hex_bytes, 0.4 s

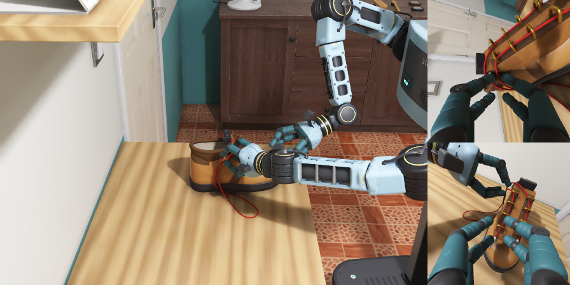R 180 761 1225, -87 38 -31, -41 -24 88, 16, tips 18 -16 131, 19 16 131, -19 16 131, -19 -16 131. L 46 739 1167, -55 33 77, 31 93 -18, 12, tips 19 14 131, 19 -14 131, -19 -14 131, -19 14 131. Base. Camera 875, 0 51 86, 100 0 0

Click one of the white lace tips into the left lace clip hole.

800800800800800800DAE80080080080080080080080080080080080080380282E80C7FD815E47800800800800800800800800800800800800800800800
